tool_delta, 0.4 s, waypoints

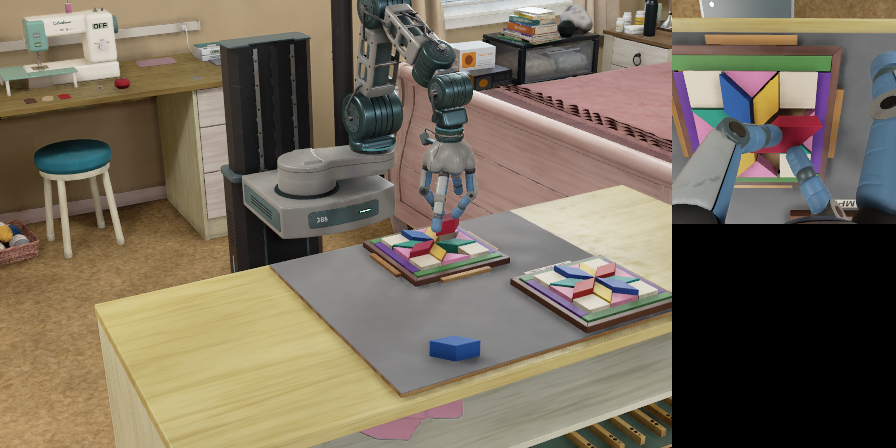R 219 725 1811, 0 100 0, 95 0 -32, 14, tips 0 -16 158, 111 0 148, 0 17 158, -111 0 148. Base. Camera 825, -1 38 92, 100 3 0

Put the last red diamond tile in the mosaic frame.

R499500520500500500486t500505498i499500501m500492496r500500500 B500500500
